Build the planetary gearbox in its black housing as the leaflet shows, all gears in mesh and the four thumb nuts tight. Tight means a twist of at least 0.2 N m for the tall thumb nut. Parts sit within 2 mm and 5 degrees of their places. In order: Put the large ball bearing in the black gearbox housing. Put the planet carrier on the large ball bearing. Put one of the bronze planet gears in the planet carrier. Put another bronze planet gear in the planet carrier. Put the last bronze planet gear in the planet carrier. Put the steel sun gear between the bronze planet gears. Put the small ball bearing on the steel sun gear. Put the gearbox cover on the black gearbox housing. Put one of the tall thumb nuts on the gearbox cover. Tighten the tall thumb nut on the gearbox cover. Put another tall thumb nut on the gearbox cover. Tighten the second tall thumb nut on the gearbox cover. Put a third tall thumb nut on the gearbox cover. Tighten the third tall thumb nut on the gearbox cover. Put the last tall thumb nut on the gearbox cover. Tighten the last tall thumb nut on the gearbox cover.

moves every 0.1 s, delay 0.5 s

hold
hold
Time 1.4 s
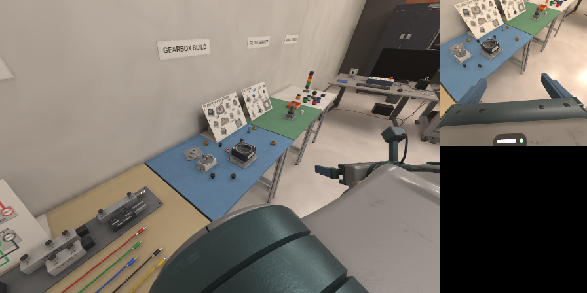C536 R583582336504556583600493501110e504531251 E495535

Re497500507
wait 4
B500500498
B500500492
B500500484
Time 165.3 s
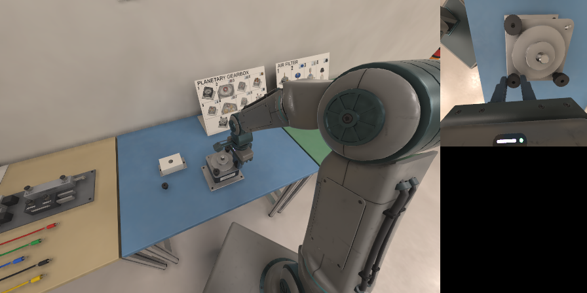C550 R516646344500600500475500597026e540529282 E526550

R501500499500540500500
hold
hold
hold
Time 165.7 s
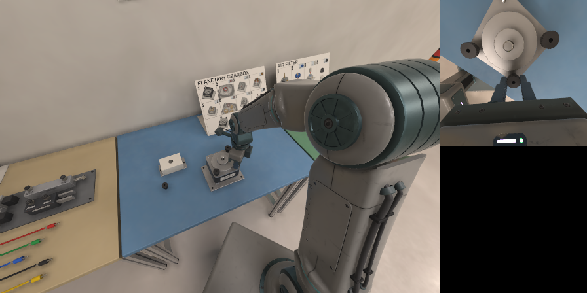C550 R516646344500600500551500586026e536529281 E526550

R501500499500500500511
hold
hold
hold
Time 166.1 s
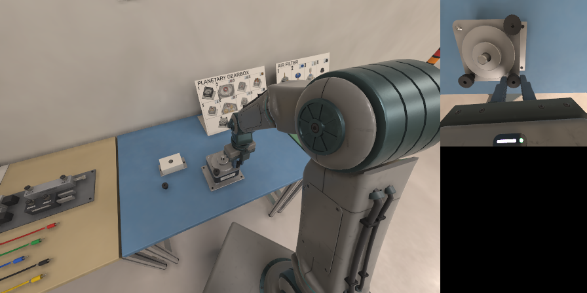C550 R516646344500600500589500545026e533529280 E526550

R500500500500487500500
R500500500500463500500
R500500500500444500500
R500500500500437500500
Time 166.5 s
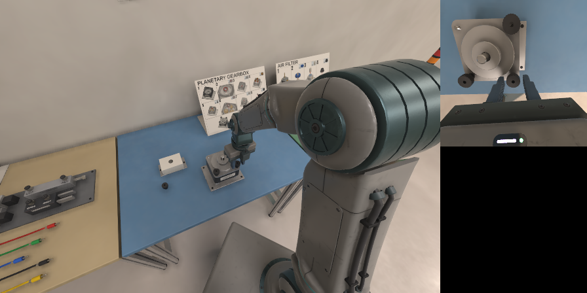C550 R516646344500600500589500545037e533529280 E526550

R500500500500436500500
R500500500500436500500
R501500500500436500500e514501505
R500500500500436500500
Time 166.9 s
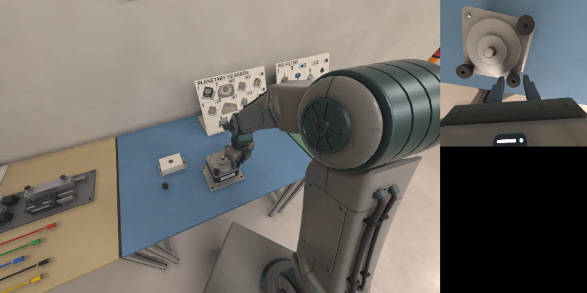C550 R516646344500600500563500578037e535529281 E526550

R500500500499436500500
R500500500499436499500
R500500500500436500500
R500500500500436500500
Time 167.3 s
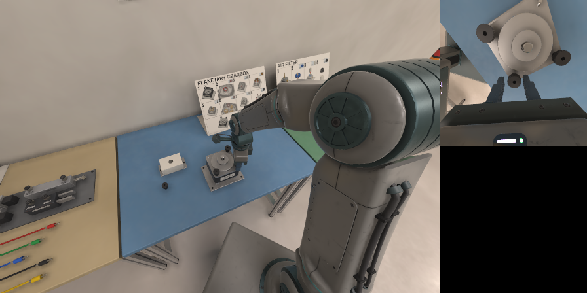C550 R516646344500600500489500599037e538529282 E526550

R500500500500436500500
R500500500499436500500
R501500500499436500500e518504507
R501500500500436500500
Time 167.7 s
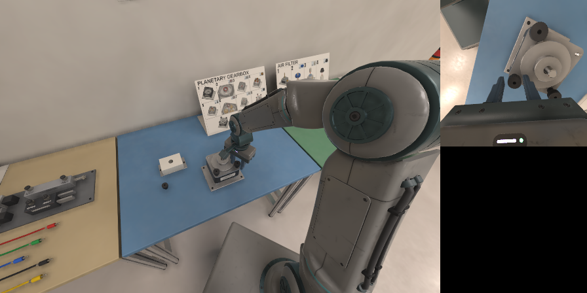C550 R516646344500600500416500554037e544529284 E526550

R500500500500436500500
R500500500500436499500
R500500500500436499500
R500500500500436500500e523509509
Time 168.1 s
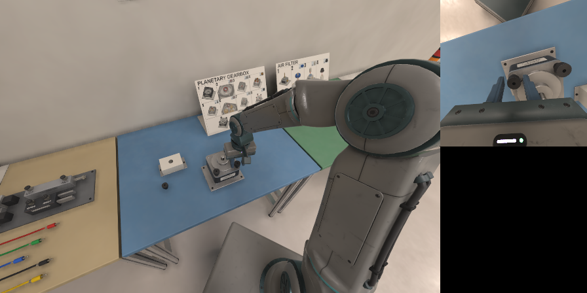C550 R516646344500600500405500468037e549530285 E526550

R500500500499436500500
R500500500499436500500
R500500500500436500500
R500500500500436500500
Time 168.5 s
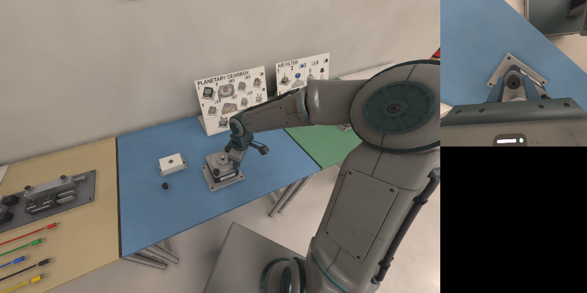C550 R516646344500600500477500403037e557533289 E526550

R500501500500436500500
R499501501500436500500
R500500500500436500500e528522515
R500500500500436499500
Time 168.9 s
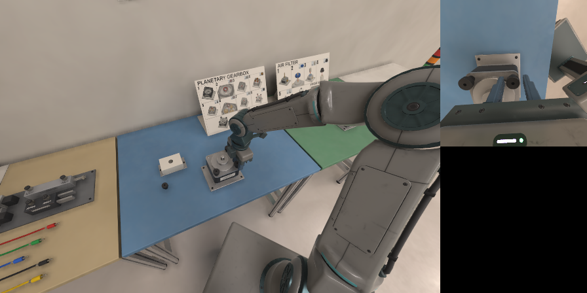C550 R516646344500600500552500415037e565536292 E526550

R500500500499436499500
R500500500499436500500
R500500500500450500500
R501500500500474500500
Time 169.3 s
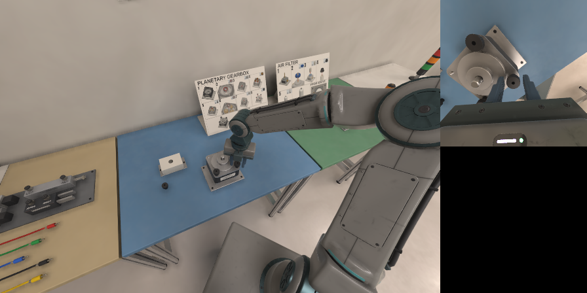C550 R516646344500600500599500488037e575542296 E526550

R499500499500492500500
hold
hold
R500500500500500500463
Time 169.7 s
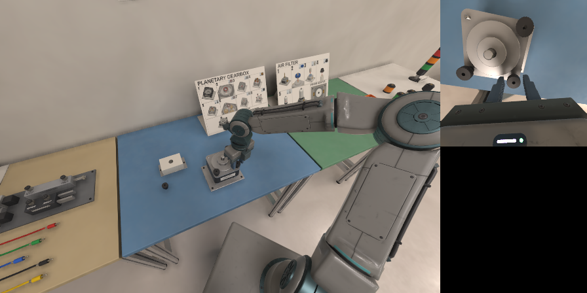C550 R516646344500600500572500569037e585552302 E526550

hold
hold
hold
R500500500500505500500
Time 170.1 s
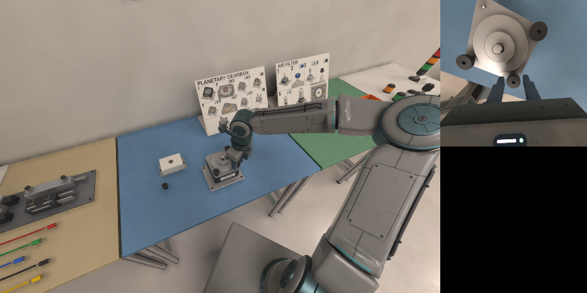C550 R516646344500600500562500578037e587555304 E526550

R500500500500525500500
R500500500500548500500
R500500500500561500500e480478487
R501500500500564500500
R501500500500564500500
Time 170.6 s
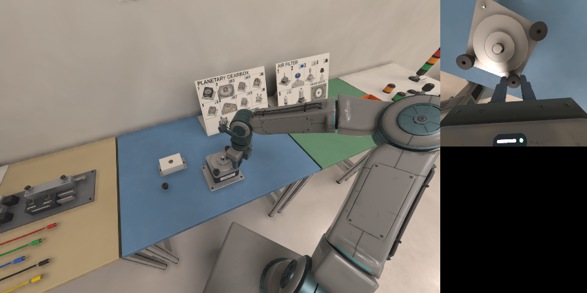C550 R516646344500600500562500578026e587555304 E526550

R501500500501564500500
R501500500501564500500
R501500500500564500500
R502500500500564500500
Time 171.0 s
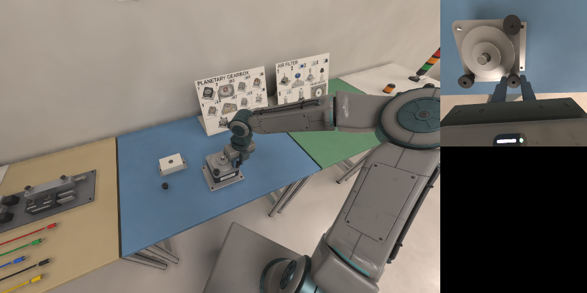C550 R516646344500600500594500535026e582548301 E526550

R502500500500564500500
R502500499500565500500
R503500499500565499500
R503500499500564499500
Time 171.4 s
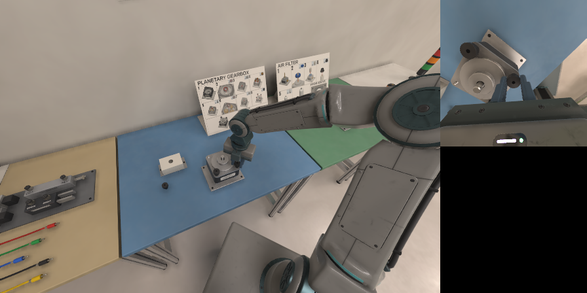C550 R516646344500600500586500449026e572540295 E526550

R503500499500564499500
R503500499500564499500e484495494
R503500498500564499500
R502500498500564500500
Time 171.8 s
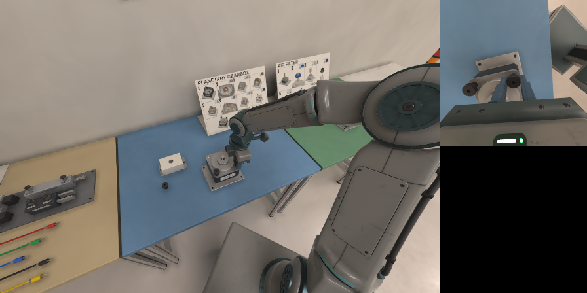C550 R516646344499600500502500400025e559533289 E526550

R502500498500564500500
R502500498500564500500
R502500498500564500500
R502500498499564500500
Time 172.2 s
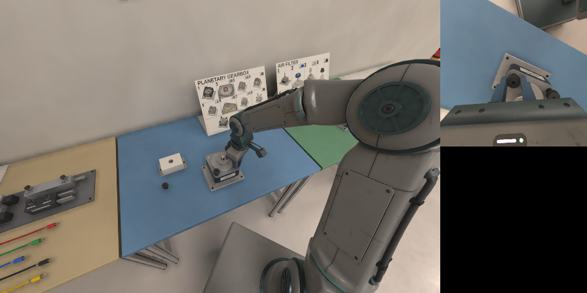C550 R516646344500600500431500428025e554531287 E526550

R502500498499564500500
R501500498500564500500
R501500498500564500500
R501500498500564500500
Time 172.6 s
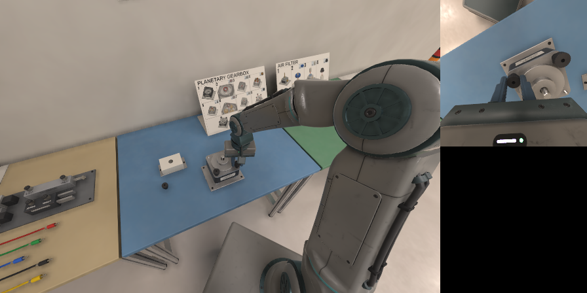C550 R516646344500600501402499520025e546530284 E526550

R501500498500565500500
R501500499500565500500
R501500499500564500500
R501500499500564500500
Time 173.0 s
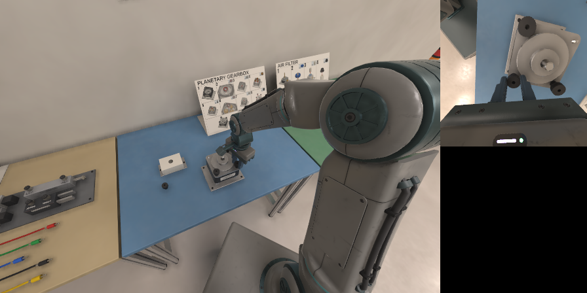C550 R516646344500600500445500583025e542529283 E526550

R501500499500560500500
R501500499500539500500
R501500499500516500500
hold
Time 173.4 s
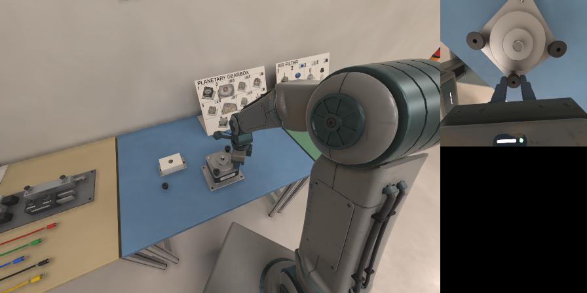C550 R516646344500600500531500595025e537529282 E526550

hold
R501500499500499499511
hold
hold
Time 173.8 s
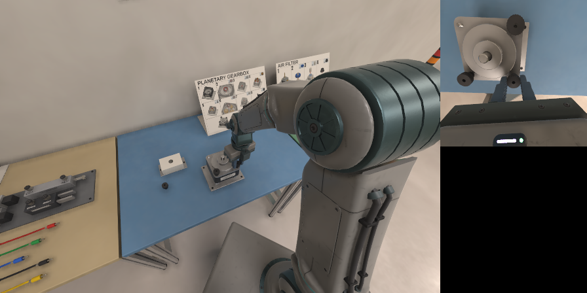C550 R516646344499600500588500547025e533529280 E526550

hold
R500500500500496500500
R500500500500475500500e508500503
R500500500500452500500
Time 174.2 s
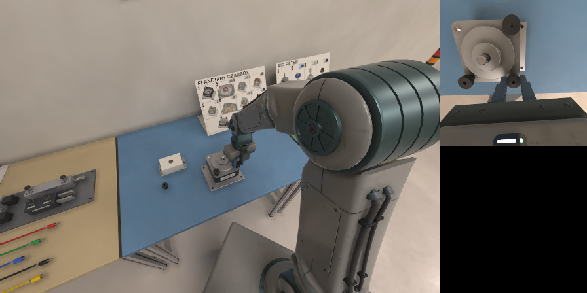C550 R516646344500600500590500544028e533529280 E526550

R501500500499439500500
R500500500499436500500
R500500500499436500500
R500500500500436500500
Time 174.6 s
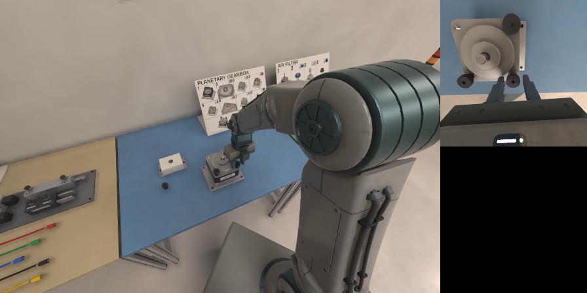C550 R516647344500600500589500546036e533529280 E526550

R500500500500436500500
R500500500500436500500
R500500500499436500500
R500499500499436500500
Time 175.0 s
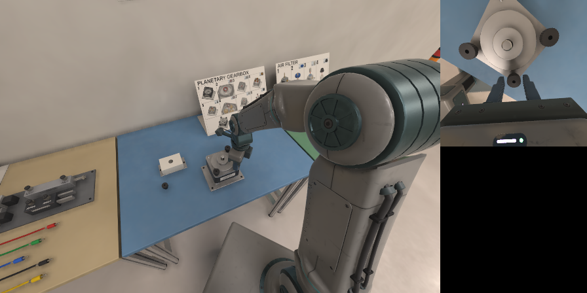C550 R516647344500600500533500594036e537529282 E526550

R500500500499436500500
R500500500500436500500
R500500500500436500500e517503506
R500500500499436500500
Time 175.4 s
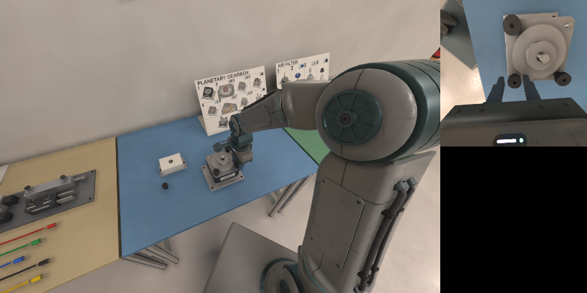C550 R516647344500600500447500585036e542529283 E526550

R501500500499436500500
R500500500500436500500
R500500500500436500500
R500500500500436500500
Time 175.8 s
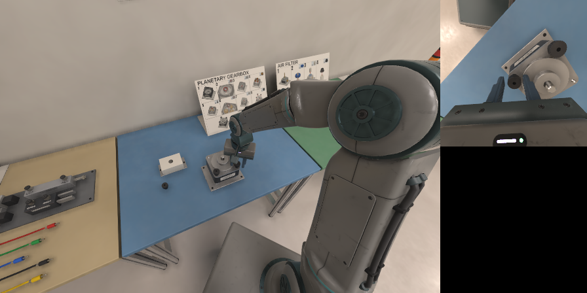C550 R516647344500600500401500512036e546530285 E526550

R500500500500436500500
R500500500500436500500e523509509
R500500499500436499500
R501500500500436499500
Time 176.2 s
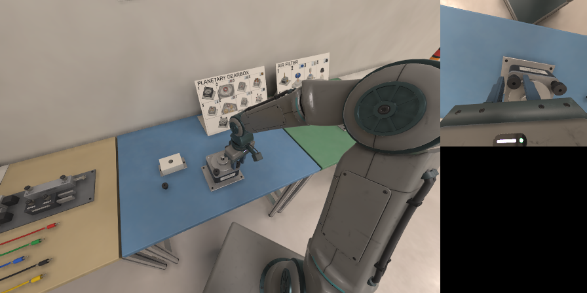C550 R516647344500600500429500430036e553531287 E526550

R500500500500436500500
R500501500499436500500
R500501500499436500500e528520515
R500500500500436500500
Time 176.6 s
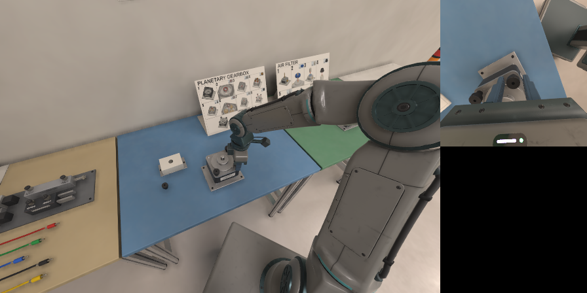C550 R516646344500600500510500401036e561534290 E526550

R500500500500436500500
R500500500500436500500
R499500500500436500500
R500500500500441500500
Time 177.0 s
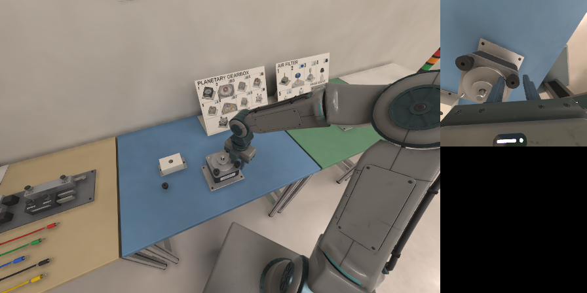C550 R516647344500600500584500446036e571539295 E526550

R500500500500461499500
hold
R500500500500497500500
hold
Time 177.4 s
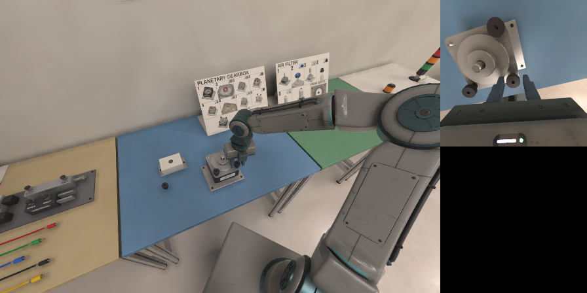C550 R516646344500600500595500532036e582548300 E526550

hold
R499500500500500500464
hold
hold
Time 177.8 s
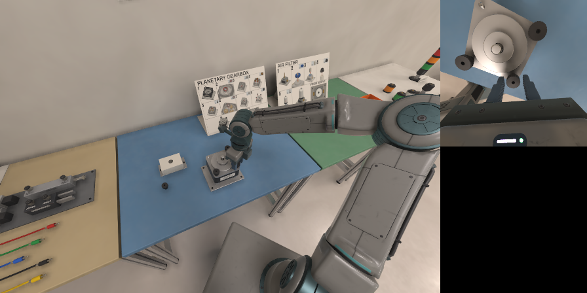C550 R516646344500600500562500578036e587554304 E526550

hold
R500500500500514500500e498497499
R500500500500538500500
R500500500500556500500
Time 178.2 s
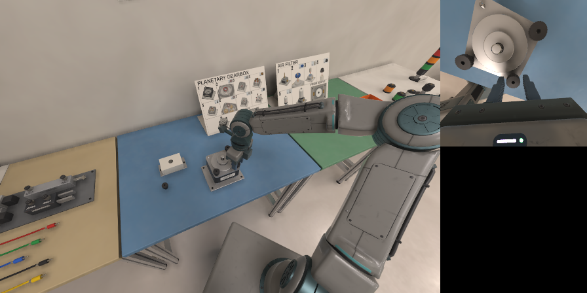C550 R516647344500600500562500578028e587554304 E526550

R500500500500563500500
R501500500500564500500
R501500500501564500500
R501500500501564500500
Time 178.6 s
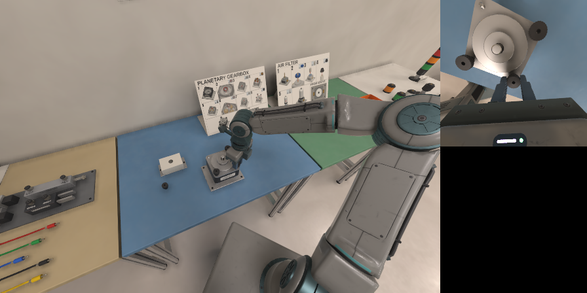C550 R516647344500600500566500575025e587554304 E526550

R501500500501564500500
R502500500500564500500
R502500500500564500500
R502500500500564500500
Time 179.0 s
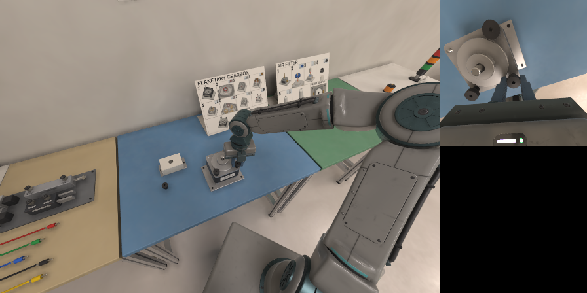C550 R516647344500600500600500502025e578545299 E526550

R502500499500564499500
R502500499500565499500
R503500499500565499500
R503500499500564499500e484494492
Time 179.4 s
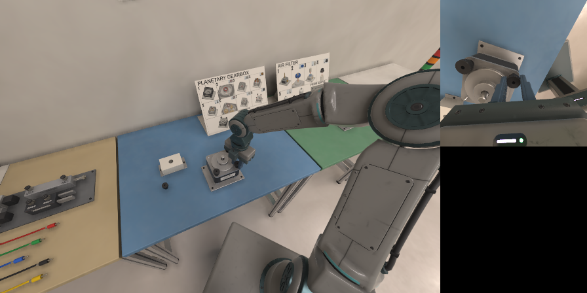C550 R516647344500600500564500423025e568538294 E526550

R502500498500564499500
R502500498500564499500
R502500498500564500500
R502500498500564500500
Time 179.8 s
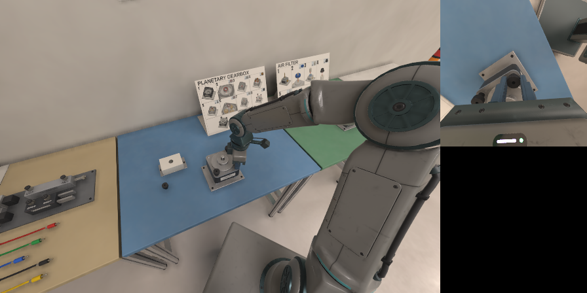C550 R516647344499600500480500402025e558533289 E526550

R502500498500564499500
R502500498500564499500
R502500498500564500500
R501500498500564500500
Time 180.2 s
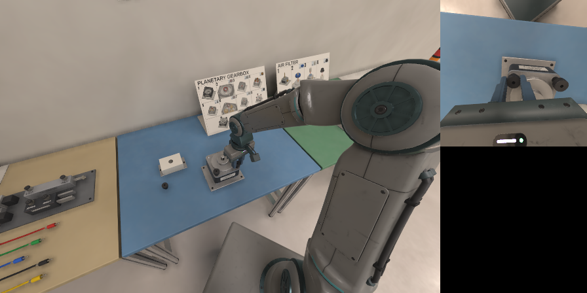C550 R516647344500600500411500455025e551531287 E526550

R501500498500564500500
R501500498500564500500
R501500498500564500500
R501499498500564500500
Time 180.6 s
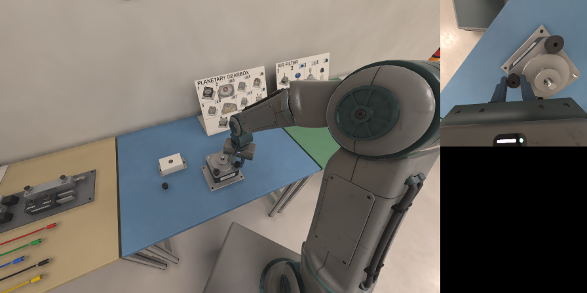C550 R516647344500600500409500541025e545530284 E526550

R501500499500564500500
R501500499500564500500
R501500499500564500500e492500497
R501499499500551500500
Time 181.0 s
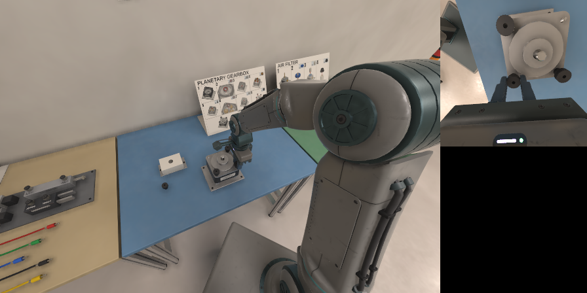C550 R516647344500600500475500597025e540529283 E526550

R501499499500527500500
hold
hold
hold
